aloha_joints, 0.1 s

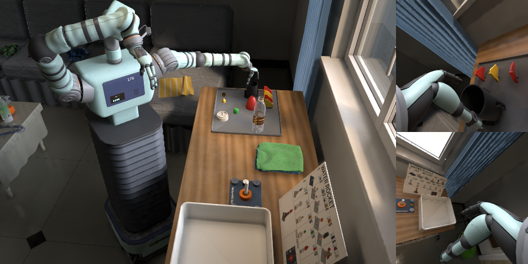R joints 148 49 -90 90 -103 105 -142, 404 -10 643, 0 0 -100, 100 0 0, 81, tips 13 -10 103, 18 89 104, 3 90 105. L joints -34 56 50 49 59 -60 55, -36 867 126, 0 0 -100, 20 -98 0, 81, tips 13 10 103, 18 -88 104, 3 -88 105. Torso joints 293. Base. Camera 1364 -400 1242, -66 40 -63, 54 84 -2
[-0.585, 0.974, 0.874, 0.862, 1.024, -1.043, 0.969, 1.00, 0.013, 0.010, 0.103, 0.018, -0.088, 0.104, 0.003, -0.088, 0.105, 2.589, 0.847, -1.579, 1.563, -1.797, 1.831, -2.481, 1.00, 0.013, -0.010, 0.103, 0.018, 0.089, 0.104, 0.003, 0.090, 0.105, 0.293, 0.000, 0.000, 0.000]

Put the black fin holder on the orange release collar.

[-0.555, 0.973, 0.854, 0.822, 1.006, -1.011, 0.951, 1.00, 0.013, 0.009, 0.103, 0.018, -0.088, 0.105, 0.003, -0.088, 0.105, 2.589, 0.846, -1.579, 1.562, -1.797, 1.831, -2.481, 1.00, 0.013, -0.010, 0.103, 0.018, 0.089, 0.104, 0.003, 0.090, 0.105, 0.293, 0.000, 0.000, 0.000]
